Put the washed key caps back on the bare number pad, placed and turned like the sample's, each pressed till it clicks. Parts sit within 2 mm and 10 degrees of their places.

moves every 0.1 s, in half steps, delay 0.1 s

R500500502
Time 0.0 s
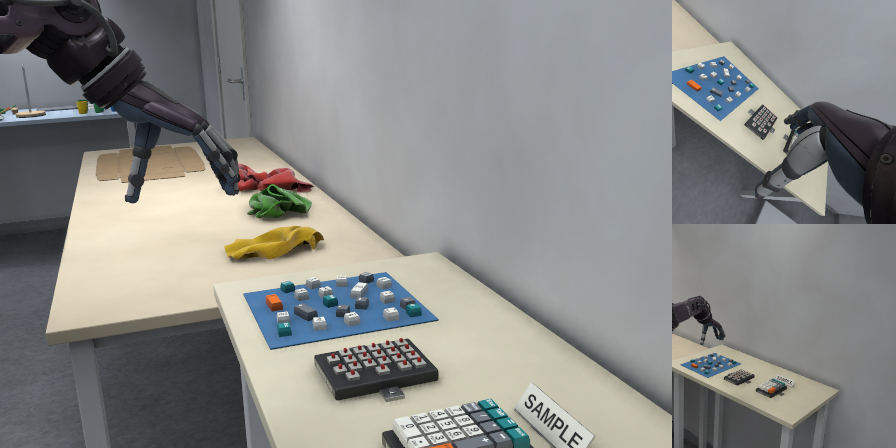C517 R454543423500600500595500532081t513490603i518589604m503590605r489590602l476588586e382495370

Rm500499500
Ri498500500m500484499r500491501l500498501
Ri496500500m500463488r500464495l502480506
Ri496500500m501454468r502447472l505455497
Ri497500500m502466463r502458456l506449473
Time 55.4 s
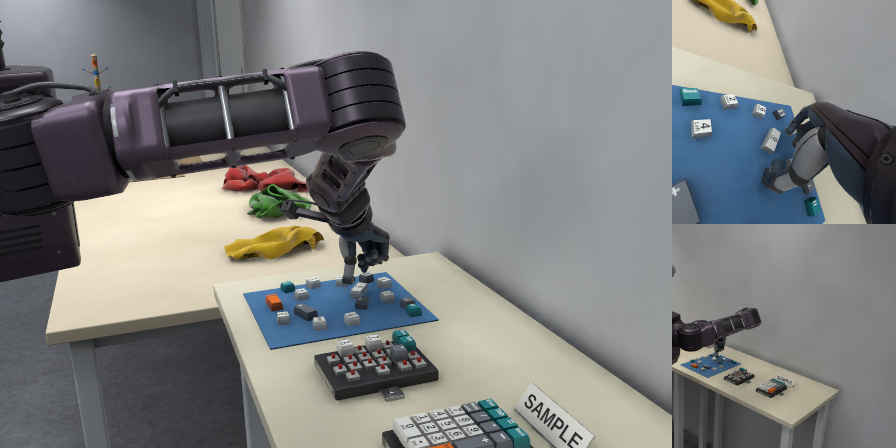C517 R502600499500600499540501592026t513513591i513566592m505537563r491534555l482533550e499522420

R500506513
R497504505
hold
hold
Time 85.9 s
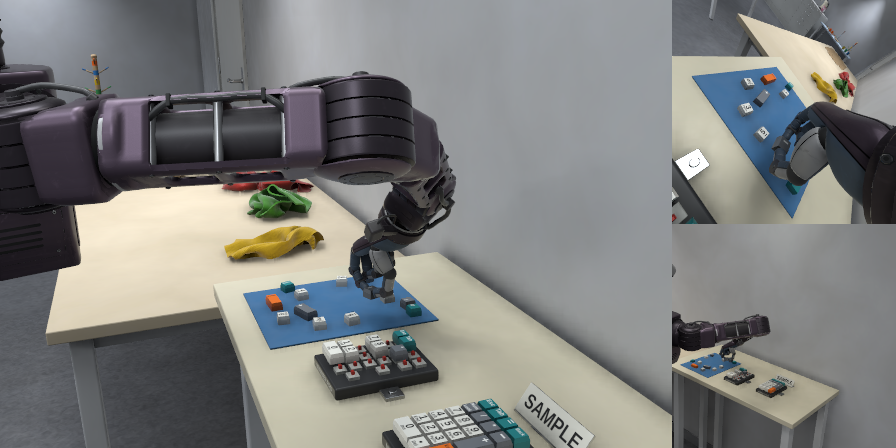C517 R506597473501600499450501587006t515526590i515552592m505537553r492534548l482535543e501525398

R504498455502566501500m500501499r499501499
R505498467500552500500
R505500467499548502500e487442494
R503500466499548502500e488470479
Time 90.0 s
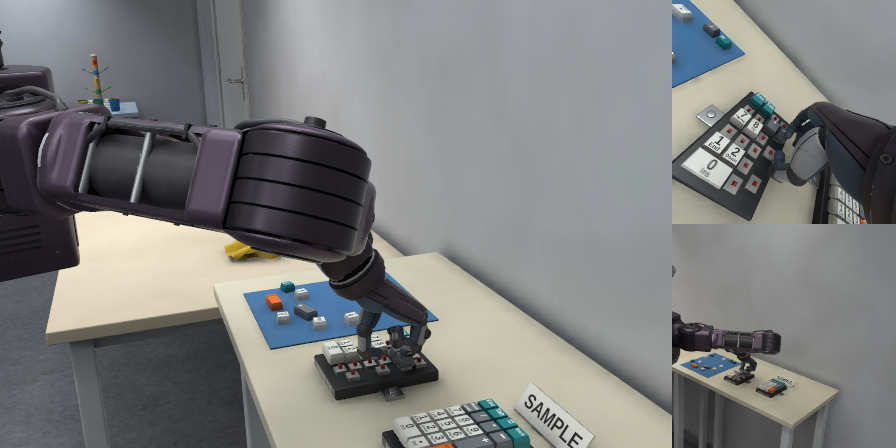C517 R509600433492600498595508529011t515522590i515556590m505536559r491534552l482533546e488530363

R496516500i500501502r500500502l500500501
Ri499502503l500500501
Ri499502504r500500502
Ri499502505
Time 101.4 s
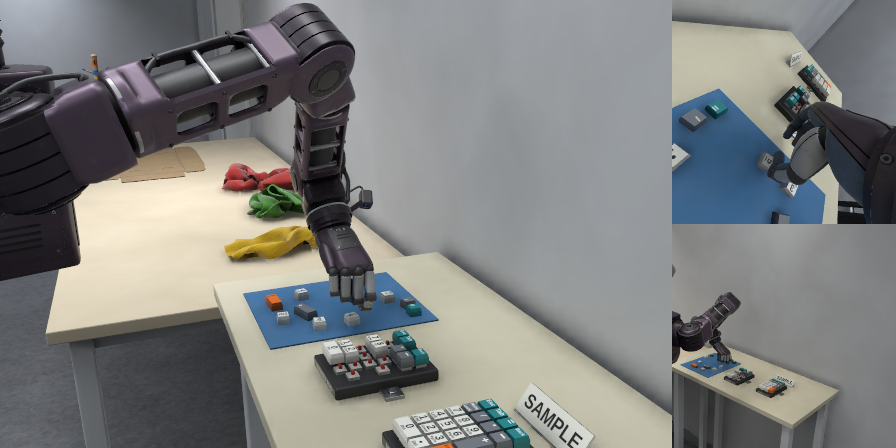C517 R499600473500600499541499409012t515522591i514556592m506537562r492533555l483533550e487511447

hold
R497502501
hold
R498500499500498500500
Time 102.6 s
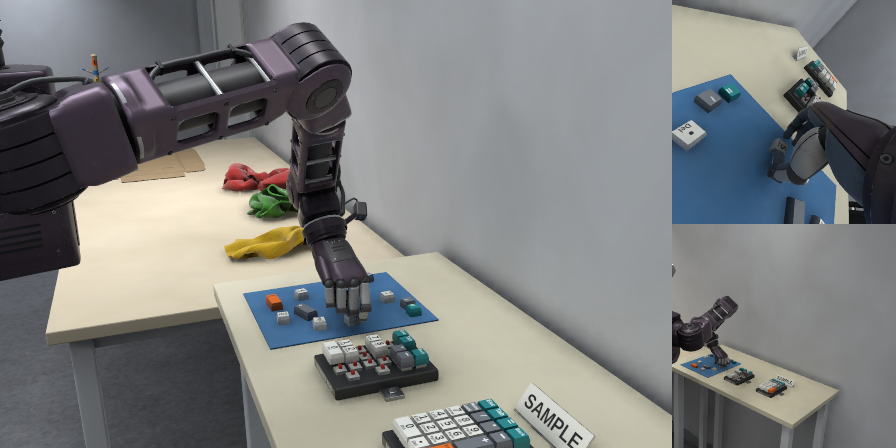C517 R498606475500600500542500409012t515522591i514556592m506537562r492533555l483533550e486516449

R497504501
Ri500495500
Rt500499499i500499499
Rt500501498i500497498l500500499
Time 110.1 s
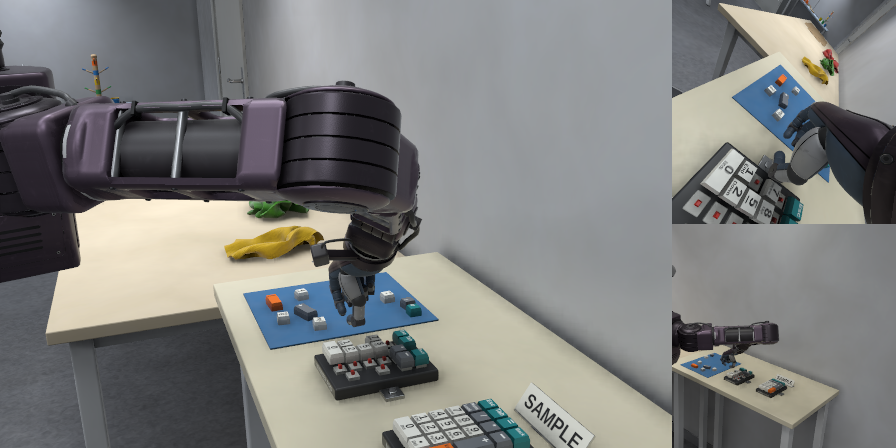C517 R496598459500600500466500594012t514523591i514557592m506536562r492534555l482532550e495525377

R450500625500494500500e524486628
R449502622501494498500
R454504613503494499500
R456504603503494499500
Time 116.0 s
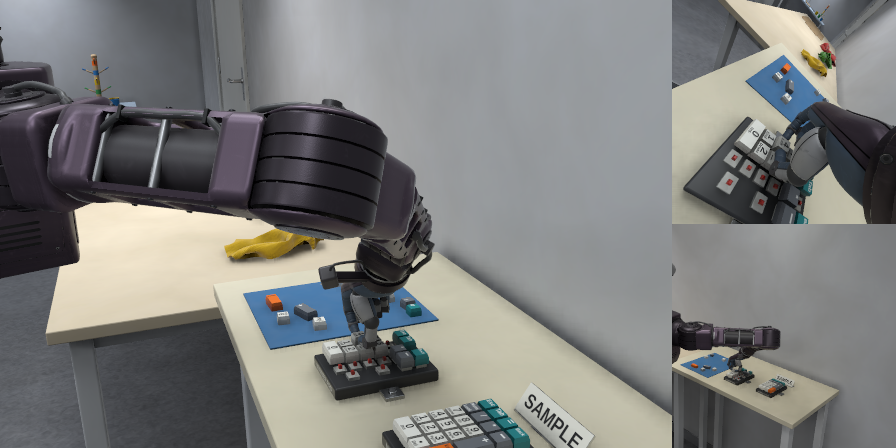C517 R500601446501600500471500596009t514524590i515553592m506537553r492535547l481535543e492528369

Rt500497500
R502494496496500500500
R505490489490500497500
R508490479488500497500t500501501i500502500m500500502r500500501l500500501
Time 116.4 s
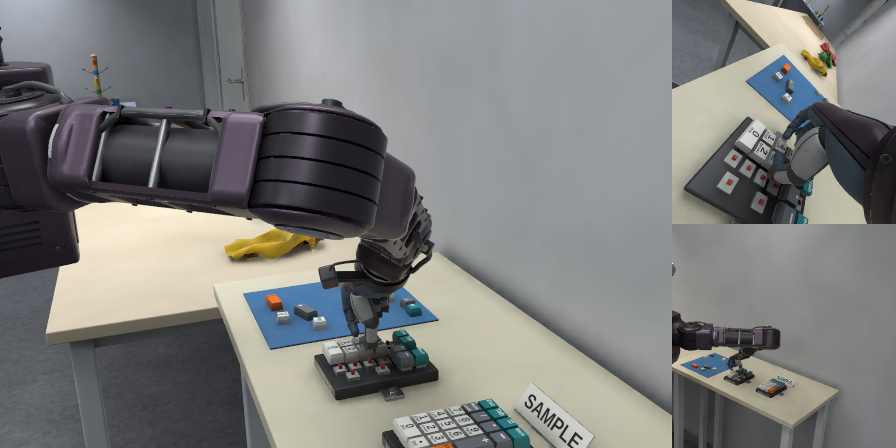C517 R500601446500600499471501596013t514521590i515555592m506537553r492535547l481535543e492528369

R508498475488500497500t500502500m500500505r500499503l501498503
R507508481t500502500m500499506l500499503
R504516491m500499506r500499505l501498503
R501518498498500499500l501499504
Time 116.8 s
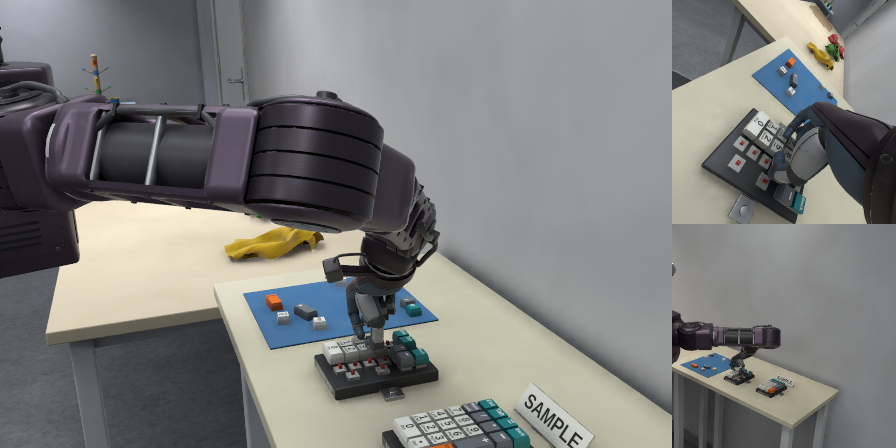C517 R502600442502600492471508595012t514522590i515556592m506537557r492534550l482534545e491526368

R498520499i499501501r500500503
hold
Ri499502503r500500501
Ri499503504r500500501
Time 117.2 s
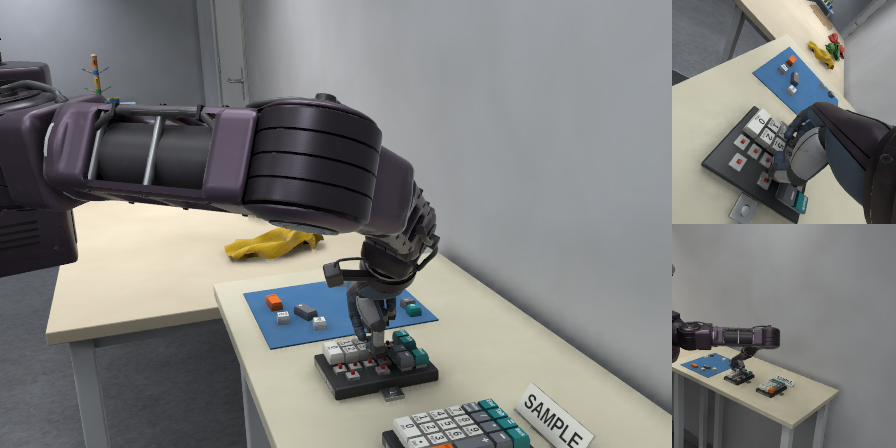C517 R502601442503600493471508595010t514522590i515555589m506536561r492534554l482533549e491527368

Ri499503505
Ri498504505
R499508497i498504506
R500494496502500501500
R501486507505498503500i498505505
R500484527507494504500
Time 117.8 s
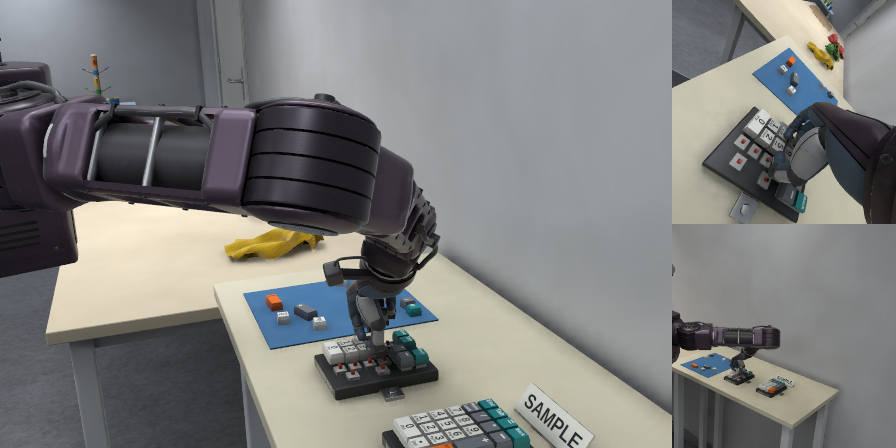C517 R502600442502600493471507595011t514522590i514556592m506536561r492534555l482533549e491527367

R501486554508492502500i500501500
R501492576508490502500i501498497m499500501l500500501e529500559
R501496594506486501500i501497497r500500501e536500582
R501498607502484501500e538502601
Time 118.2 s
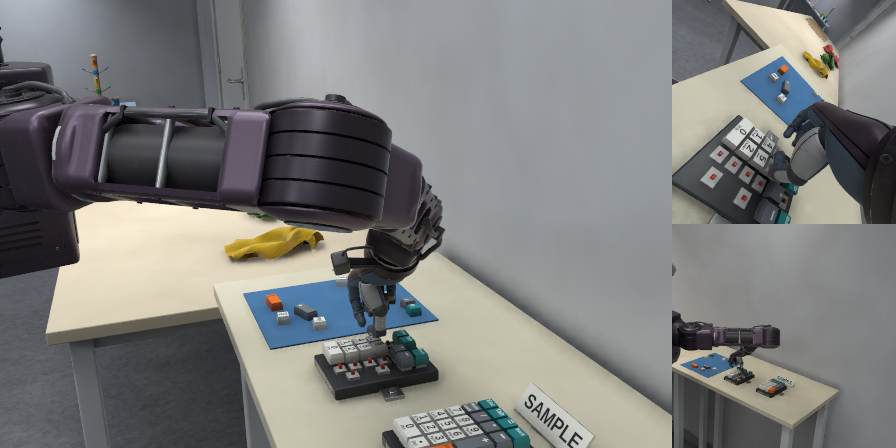C517 R503598450501600499466501594013t514522590i514558594m505536561r492534555l482533549e494527373

R503500617500482500500e533508610
R503498626500482500500e527512622
R502500628502480501500e515520625
R503498631501480498500e505522631
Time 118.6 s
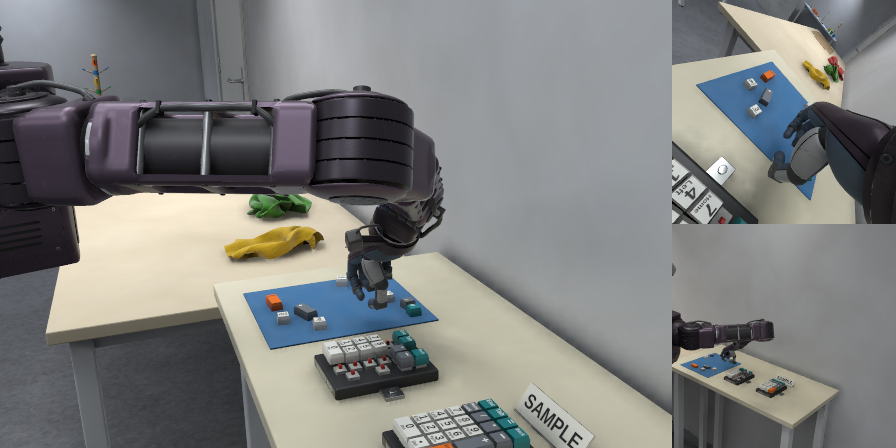C517 R504598472500600499456501590012t514522590i514557592m505536562r492534556l482533550e500528394

R501500625501480498500e494528631
R501500621501482498500e482530627
R502504610501484498500e473530625
R503506599501486498500
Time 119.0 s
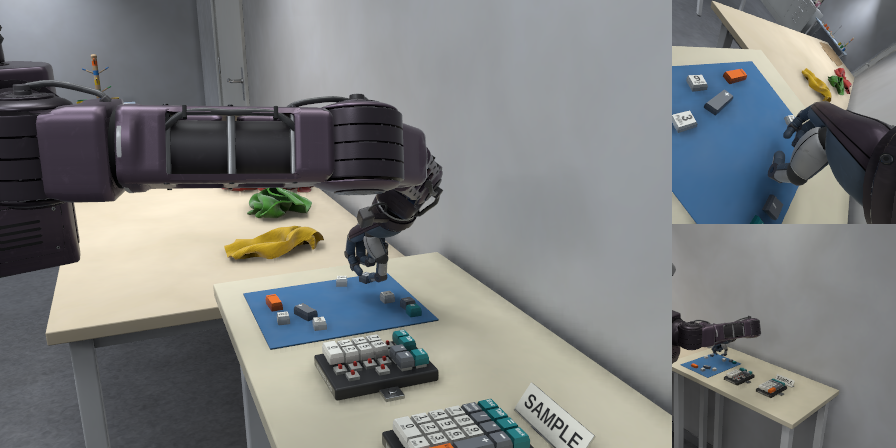C517 R505598496500600500444500583012t514522590i514557592m505536562r492534556l482533550e499534420

R502508583501488498500
R500510564501492498500
R500512542501494498500
R499510524
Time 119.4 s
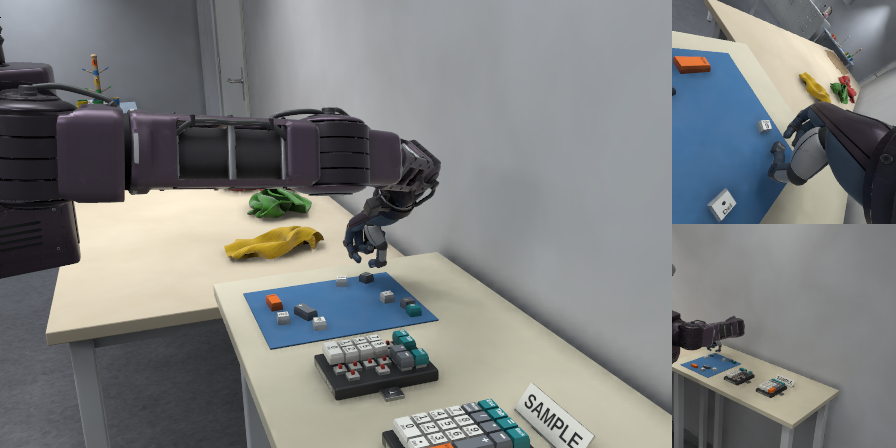C517 R505599513500600500437500577012t514522590i514557592m505536562r492534556l482533550e491539441

R500508513
hold
R499502502500500500500
hold
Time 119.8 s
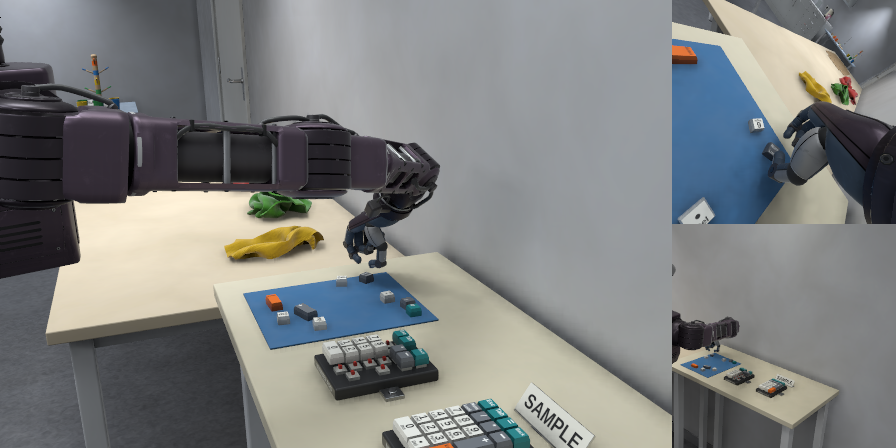C517 R505601517500600500436500577012t514522590i514557592m505536562r492534556l482533550e487542447

hold
hold
R498512499
R498524499
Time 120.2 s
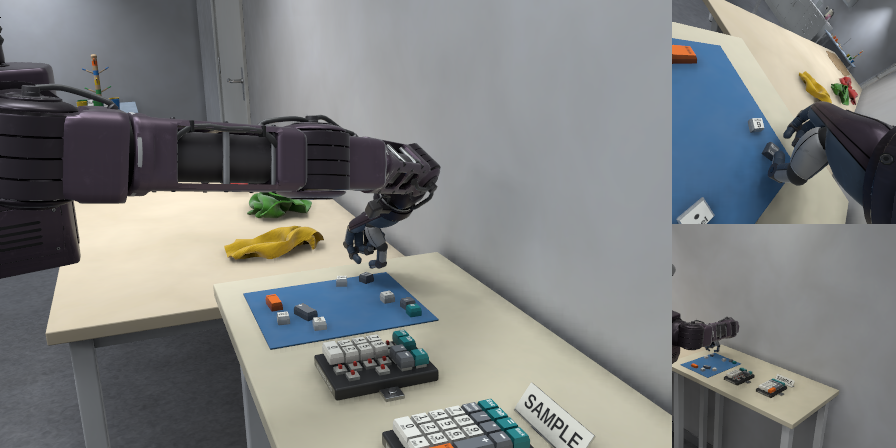C517 R505601517500600500436500577012t514522590i514557592m505536562r492534556l482533550e487542448

R498528499
R498522499
R497516501
R497510501t500504500i500495500
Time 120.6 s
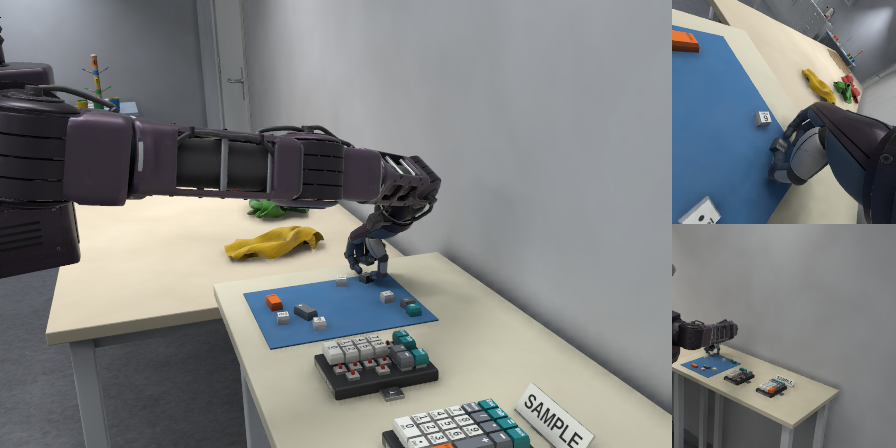C517 R506606517500600500436500577012t514522590i514557592m505536562r492534556l482533550e485545449

hold
Ri500495500
Rt500502500i501494500
Rt500499499i501497498
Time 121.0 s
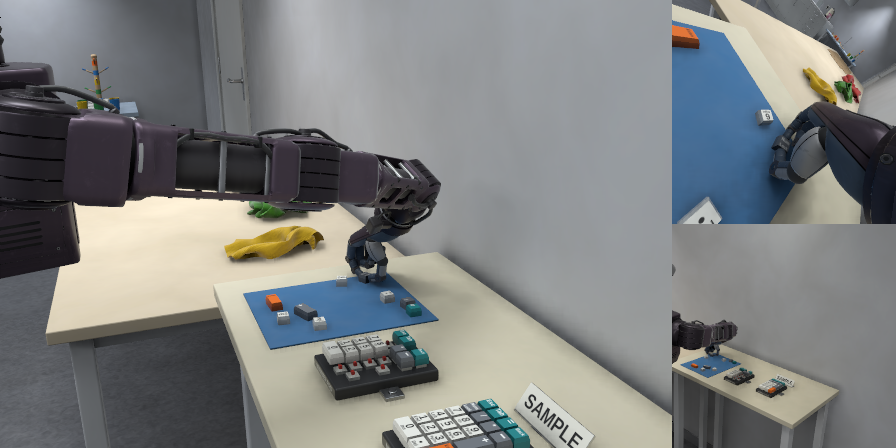C517 R505607517500600500436500577007t514525591i515553592m505536562r492534556l482533550e484546450

Rt500502498i501496497m500501498r500500498l500501498
Rt501506497i501495496m501500497l501500498
R498496499r500500497l501500498
R496488498t501507498i501494498m500500497l501500498
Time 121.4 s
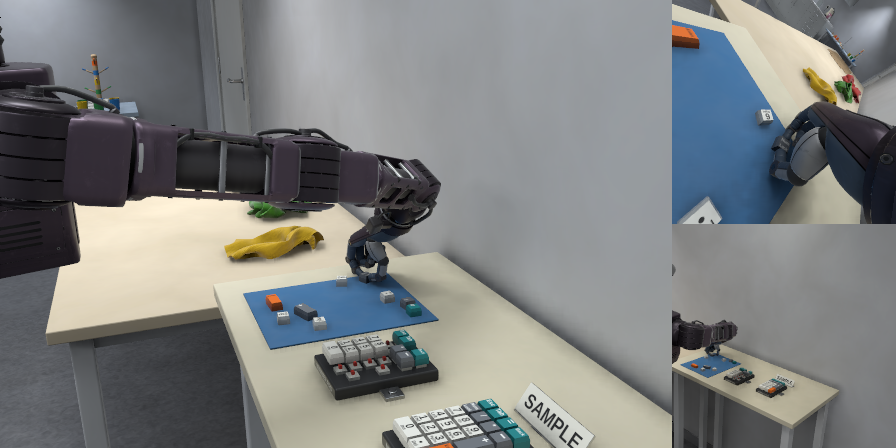C517 R506607517500600500436500577006t514525590i515551591m505536560r492534554l482533548e484546450

R496466500r500500498l500500498
R497446496500504500500i501493497m500500497r500500498l500500498
R501444480500518500500r500500498l500500498e549448435
R502458459500534500500
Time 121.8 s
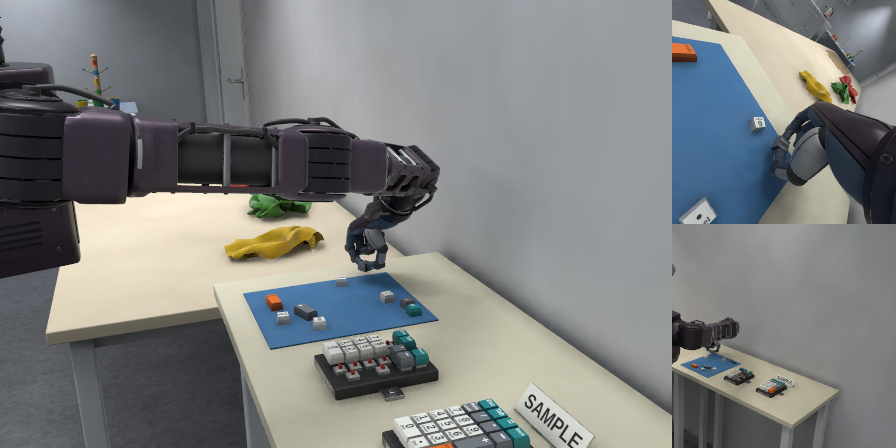C517 R505601517500600500437500578006t515525590i515551592m505536556r492534551l482533546e487543447

R503478430500554500500m500500498r500500498l500500498
R502490414500570500500
R498496417500568500500
R495498433502556501500m500501499r500501499l500501499e511422436
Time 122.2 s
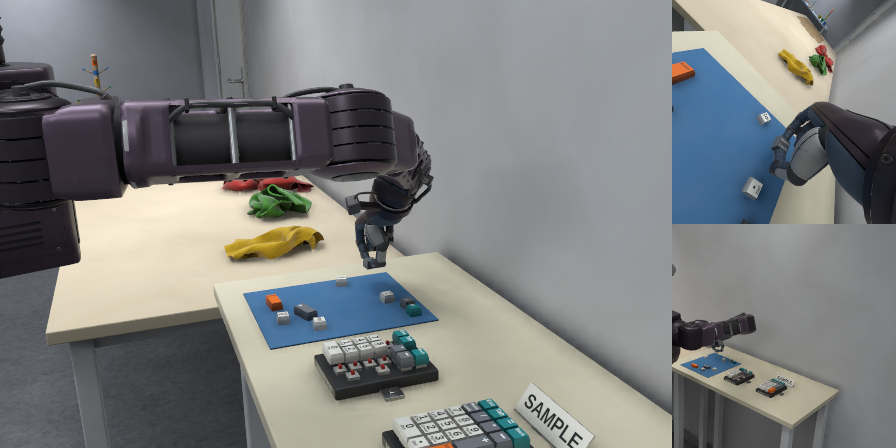C517 R507597503501600499470501596006t515525590i515551592m505536554r492534549l482533544e498531425

R494498448501546503500
R498500450499544502500
R500500449500544500500m500501499r499501499l500501500e481410511
R500500455499536502500e482432509
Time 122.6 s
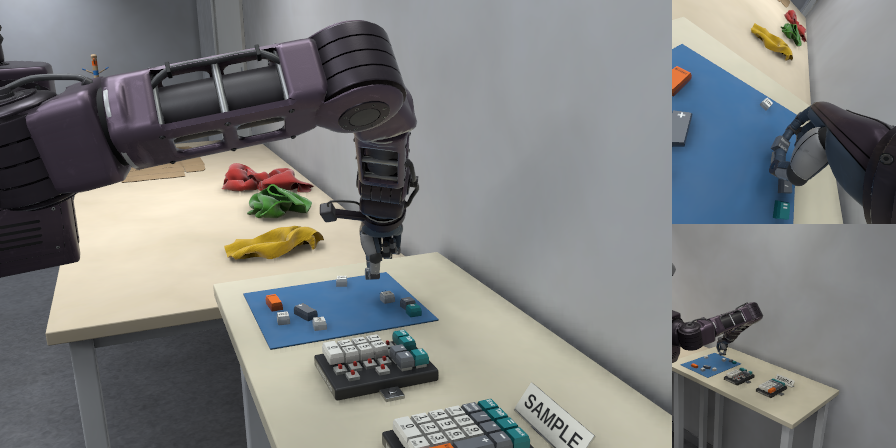C517 R507597492501600500502500600006t515525590i515551592m505537553r492535548l482534543e499515416

R496498467499528502500e495472488
R496500476499522502500e509512460
R501500476500522500500e515532443
R501500476500522500500e513536442
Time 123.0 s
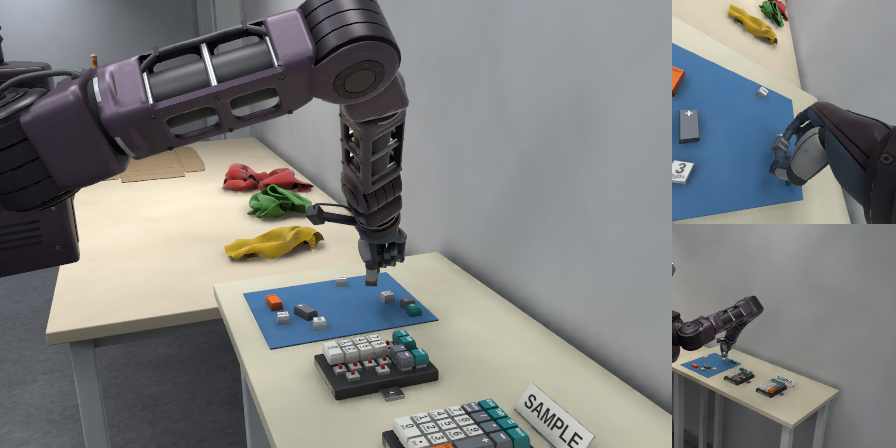C517 R507597485500600500520500598007t515525590i515551592m505538553r491535548l482535543e498508414

R501498476501522498500
R500498478501520498500
R498498477500520500500
R499500475500520500500
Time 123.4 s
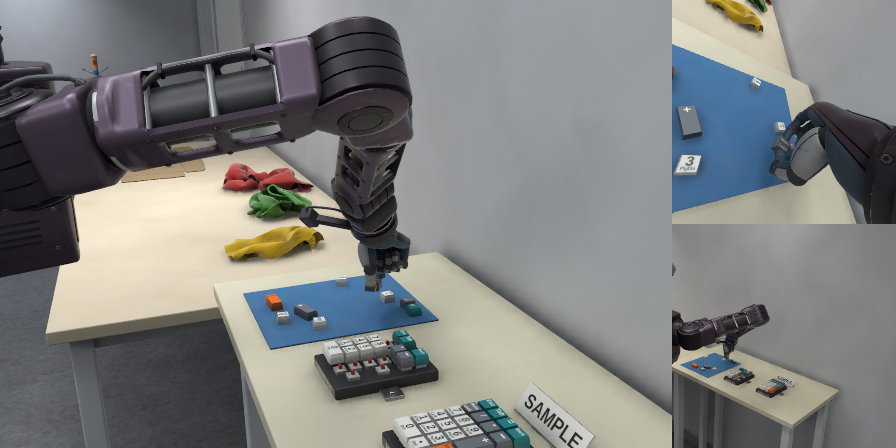C517 R508597481500600500534500594007t515525590i515551592m505538553r491535548l482535543e500514404

R499500475500522500500e501524462
R501500471500524500500e500530460
R502500441498550499500
R504500406498578499500
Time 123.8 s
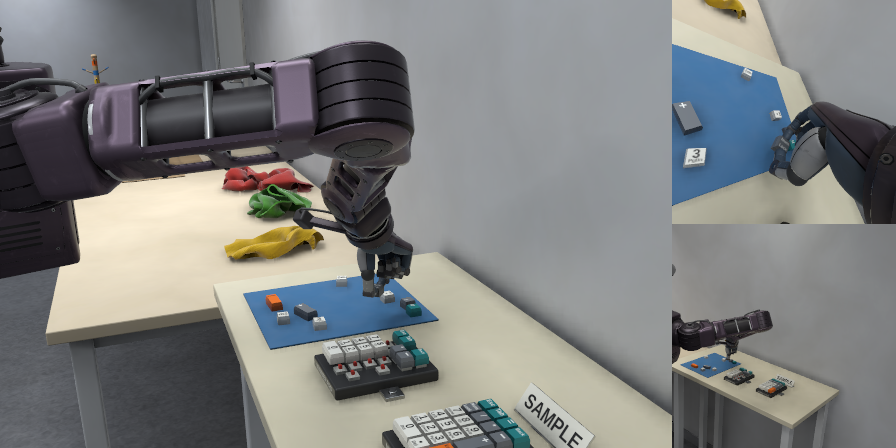C517 R508597475500600500548500587007t515525590i515551592m505538553r491535548l482535543e500519397

R503500388500592500500
R503500393500588500500e484524441
R503504417500572500500e489512459
R501508438498554499500e493510474
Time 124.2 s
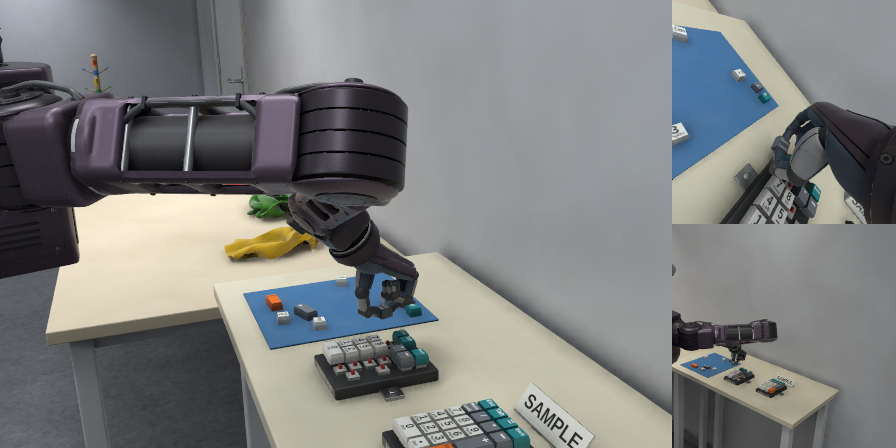C517 R509597455500600500588500547007t515525590i515551592m505538553r491535548l482535543e497525383

R500508464498532499500e496506489
R501508485
hold
hold
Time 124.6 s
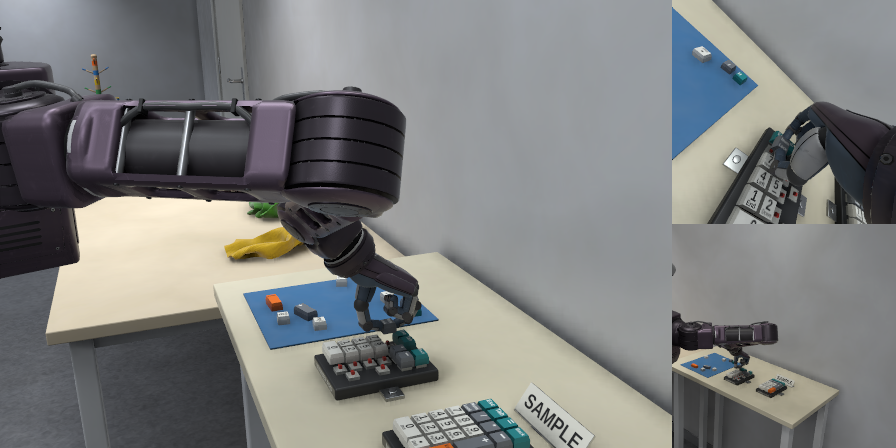C517 R510598448500600500596500529007t515525590i515551592m505538553r491535548l482535543e496527380

hold
hold
R497504501
R498510499t501505498i501495498r500501499
R498512499t501504498
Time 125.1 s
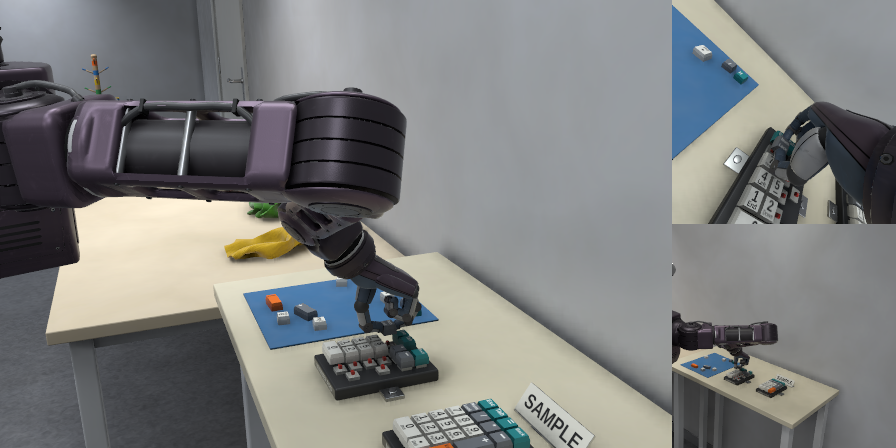C517 R510599448500600500596500529007t515525590i515551592m505538553r491535548l482535543e497527380

R498510499i500496498m500500501r500501500
Rt500503499i500497499r500500501
Rt500502499i500498499
Rt500501500i500499500r500500499
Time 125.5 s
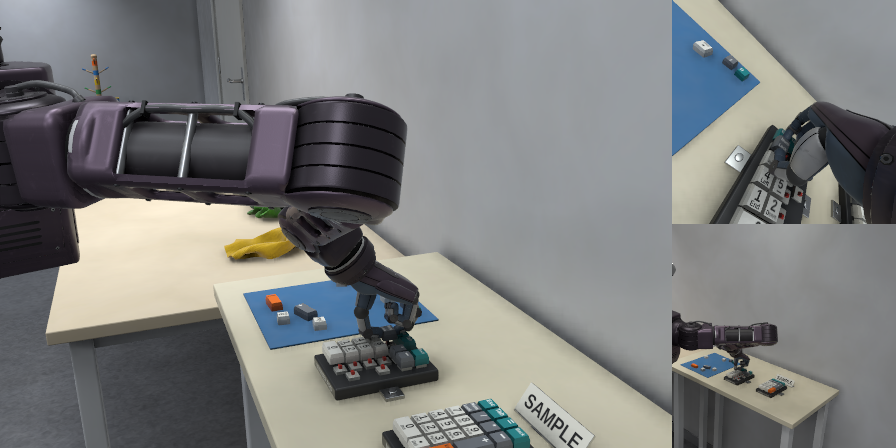C517 R510600448500600500596500530007t515525590i515551592m505538553r491536548l482535543e497528380

Rt500499500i500501500m500500499r500500499
Rt500497500i500503500
R499502502500502500500t500496500i500504500
hold
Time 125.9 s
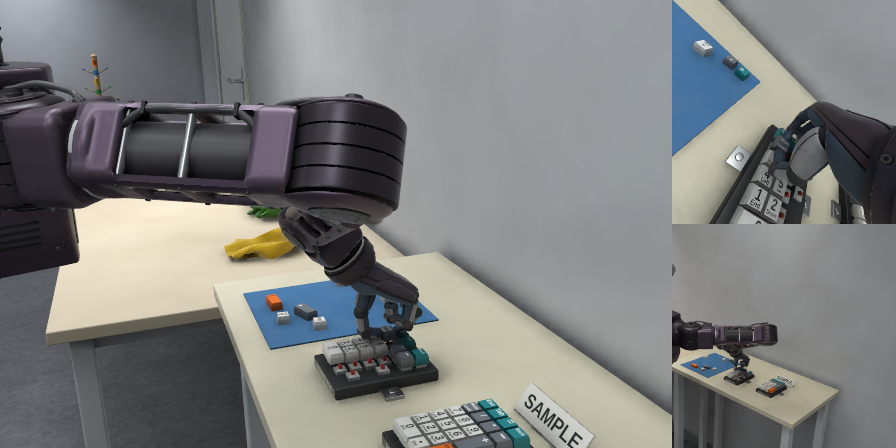C517 R510601448500600500596500529010t515523590i515553591m505538553r491536547l482535543e497528380

R497500501
R492494498497500505500i500502501
R487490496497500510500
R478490494497500512500t500501500i500501501
